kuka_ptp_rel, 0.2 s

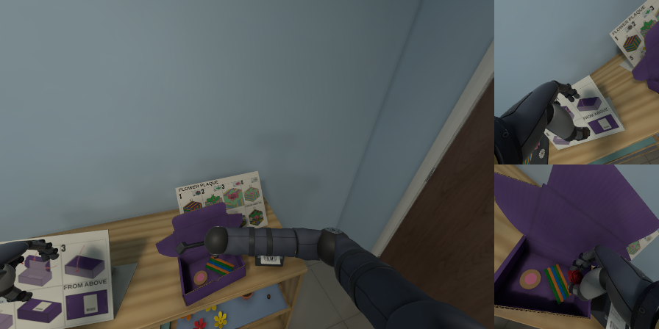R joints 58 22 -79 98 24 -84 77, 551 -26 132, 0 0 -100, 100 -5 0, 21, tips 15 27 124, 24 61 125, 6 63 125, -10 41 61, -22 40 55. L joints 53 92 -51 129 60 -55 47, 476 368 327, 17 -1 -98, -98 1 -17, 66, tips 15 -7 125, 24 -87 126, 6 -88 126, -10 -41 66, -22 -39 59. Torso joints 807. Base. Camera 137 -26 726, 84 -26 -48, -29 -96 0

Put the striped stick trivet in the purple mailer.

R: PTP_REL {A1 -1.99, A2 -0.26, A3 -0.92, A4 -2.25, A5 -2.03, A6 2.98, A7 -0.02}
R: GRIP(5.8)
L: GRIP(65.6)
